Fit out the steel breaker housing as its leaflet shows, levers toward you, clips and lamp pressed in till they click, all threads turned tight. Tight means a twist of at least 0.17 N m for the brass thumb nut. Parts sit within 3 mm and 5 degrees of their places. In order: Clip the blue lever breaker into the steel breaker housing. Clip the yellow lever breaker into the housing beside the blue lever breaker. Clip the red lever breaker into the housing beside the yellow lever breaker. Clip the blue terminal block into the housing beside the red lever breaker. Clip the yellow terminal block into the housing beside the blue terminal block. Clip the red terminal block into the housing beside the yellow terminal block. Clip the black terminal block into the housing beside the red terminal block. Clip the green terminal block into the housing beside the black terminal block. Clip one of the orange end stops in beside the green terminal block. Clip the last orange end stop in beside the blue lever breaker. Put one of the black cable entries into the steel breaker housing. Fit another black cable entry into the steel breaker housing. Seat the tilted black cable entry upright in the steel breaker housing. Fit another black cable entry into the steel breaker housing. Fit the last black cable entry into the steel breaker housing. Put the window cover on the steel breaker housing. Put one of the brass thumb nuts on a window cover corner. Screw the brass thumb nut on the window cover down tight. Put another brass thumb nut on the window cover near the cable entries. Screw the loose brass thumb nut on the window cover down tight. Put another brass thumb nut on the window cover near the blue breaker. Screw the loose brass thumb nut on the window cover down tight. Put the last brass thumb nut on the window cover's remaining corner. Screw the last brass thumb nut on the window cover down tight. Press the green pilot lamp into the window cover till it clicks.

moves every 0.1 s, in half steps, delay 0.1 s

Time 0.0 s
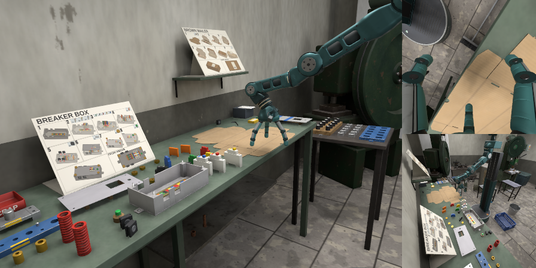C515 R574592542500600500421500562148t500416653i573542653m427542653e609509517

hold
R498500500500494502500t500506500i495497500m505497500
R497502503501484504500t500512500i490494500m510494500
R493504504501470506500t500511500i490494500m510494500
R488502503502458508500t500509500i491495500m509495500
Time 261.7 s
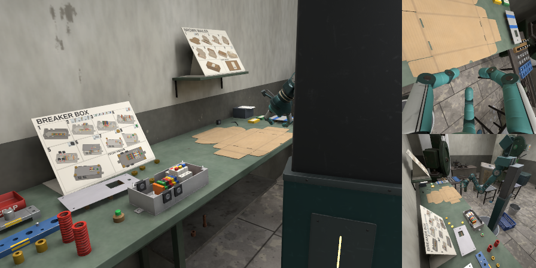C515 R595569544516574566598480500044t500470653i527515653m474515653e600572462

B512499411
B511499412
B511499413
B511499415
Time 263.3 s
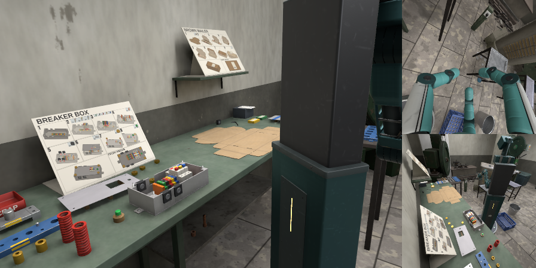C515 R709569501560574531564480426044t500470653i527515653m474515653e651572444

B504499464
R497500500 B504499470
B503499475
B502499482
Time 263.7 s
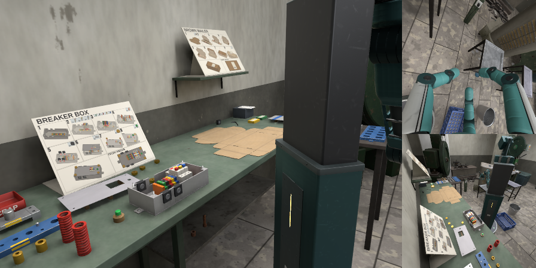C515 R718569491562574525557480420044t500470653i527515653m474515653e654572439

B501499487
R499498502 B501499493
B501499498
B504499505
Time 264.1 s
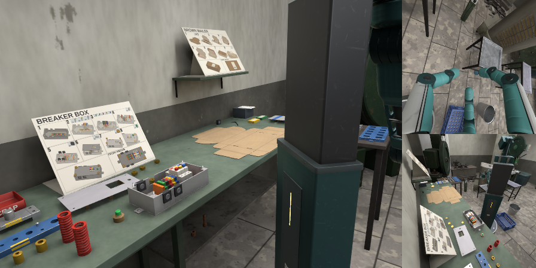C515 R720569488563574524554480419044t500470653i527515653m474515653e655572438

B507499511
B512499519
B516500525
R501502503 B520500532
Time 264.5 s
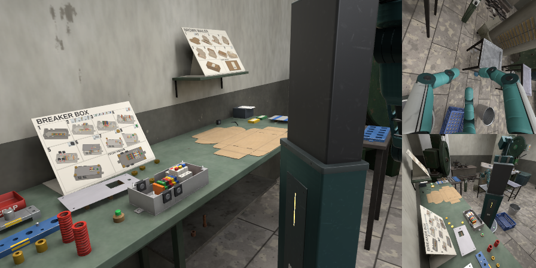C515 R722569493562574526557480421044t500470653i527515653m474515653e659572440

B523500538
B527501544
B531501551
B535502556
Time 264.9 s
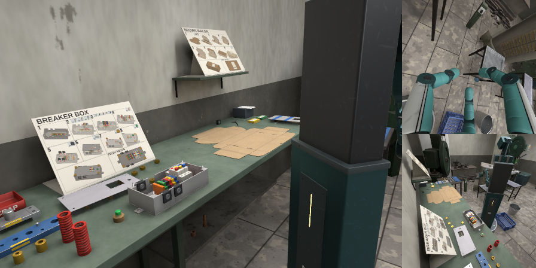C515 R724569506559574532565480427044t500470653i527515653m474515653e667572448

B538502561
R500500503 B541503565
B544503568
B547504572
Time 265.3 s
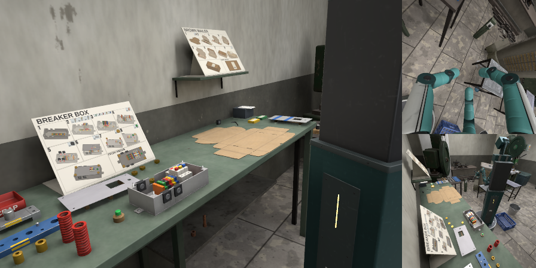C515 R723569528553574542577480439044t500470653i527515653m474515653e678572461

B550504575
B553505578
B555505579
R499502503 B557506582
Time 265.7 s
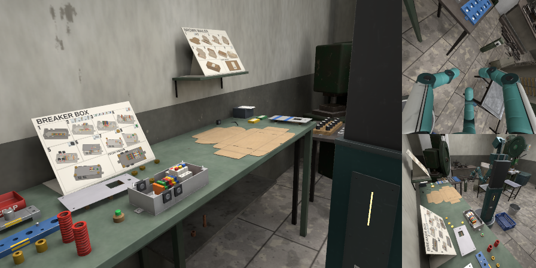C515 R718569556542574552588480457044t500470653i527515653m474515653e688572480

B558506582
B559506583
B561506583
B562507585
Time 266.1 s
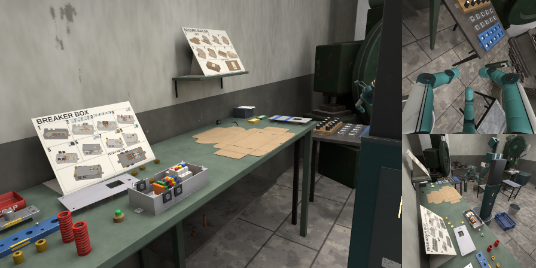C515 R704569585528574561596480480044t500470653i527515653m474515653e694572504

B563507586
B564507585
B564506584
B564506585
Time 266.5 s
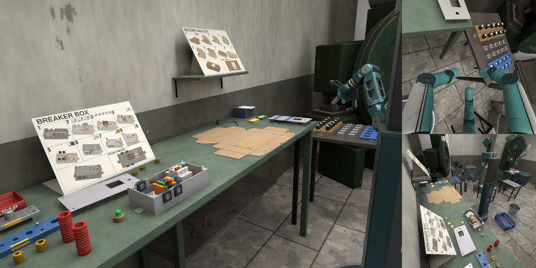C515 R683569612511574566598480506044t500470653i527515653m474515653e694572531

B563506585
B562506586
B561506585
B561506583
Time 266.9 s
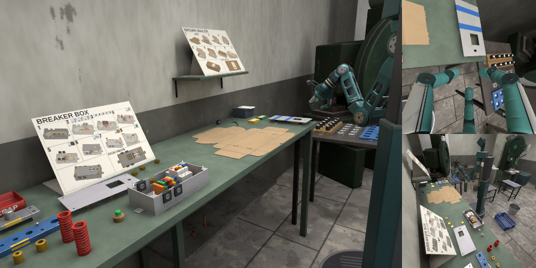C515 R656569632494574567593480531044t500470653i527515653m474515653e687572557

B560506580
B557506577
B556505574
B554505569
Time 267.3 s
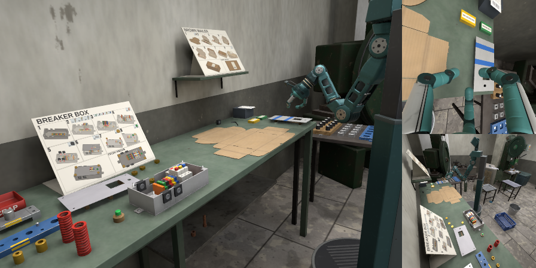C515 R626569644478574563582480553044t500470653i527515653m474515653e675572578

B552504566
R500500500 B549504563
B547503559
B544503555
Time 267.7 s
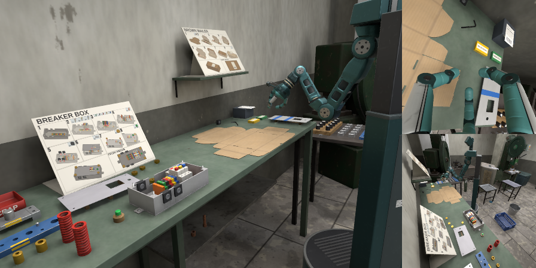C515 R599569648465574557570480569044t500470653i527515653m474515653e660572594

B541503551
B537502546
R501498499 B534502541
B531501536
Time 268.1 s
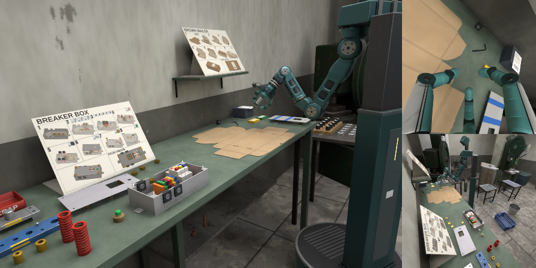C515 R577569647456574551558480579044t500470653i527515653m474515653e647572604

B528501532
B524501526
B520501522
B516500517
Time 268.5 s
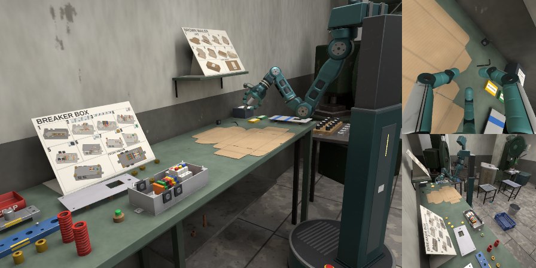C515 R564569646451574546550480584044t500470653i527515653m474515653e638572610

R503500501 B512500513
B508500510
B504500507
hold
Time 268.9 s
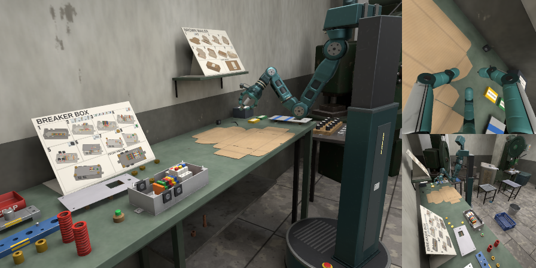C515 R561569646450574545547480586044t500470653i527515653m474515653e635572612

hold
R487508510498498497500 B500500500
R471518525495496492500
R453528546493496488500
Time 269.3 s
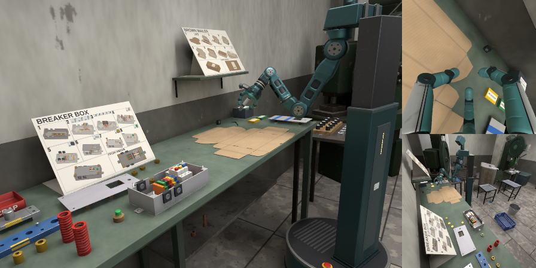C515 R558571648451576543545480587044t500470653i527515653m474515653e633571614

R443538559492494486500
R434548572494494490500
R429554580500492496500
R430558584508492505500
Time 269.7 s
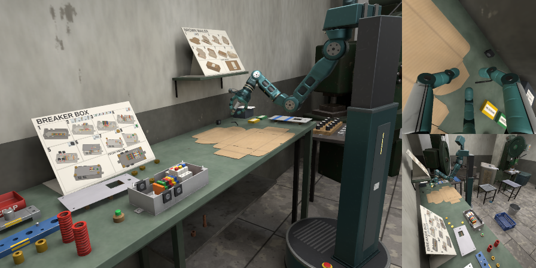C515 R545581662456581538540480589044t500470653i527515653m474515653e624563623

R430558584516492514500
R430546581521492515500
R432530573525490513500
R440514563521490508500
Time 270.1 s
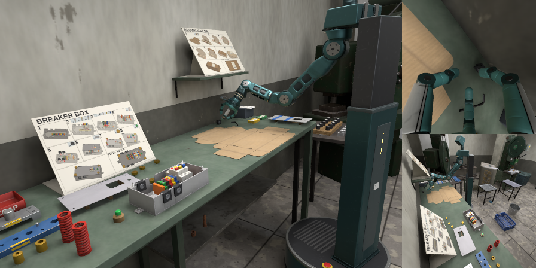C515 R530590679447572545537472589044t500470653i527515653m474515653e618555629

R451506550517492504500
R462496538512494500500
R474494523508496497500
R487494510506498499500
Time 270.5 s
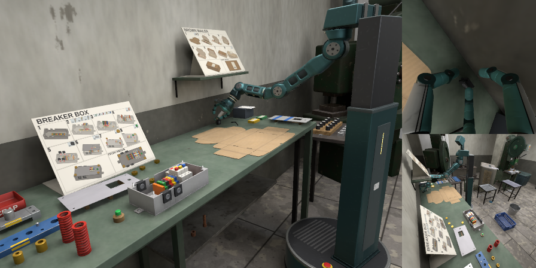C515 R521590688444567549533464587044t500470653i527515653m474515653e611545635

R497498502
R500500500
hold
hold
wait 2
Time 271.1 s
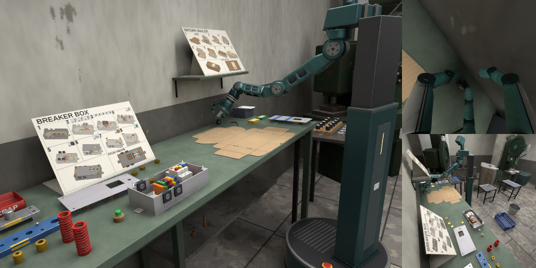C515 R521590688444567550532463587044t500470653i527515653m474515653e611544635

R508508516
R516516533
R518522536
R515528528497498499500
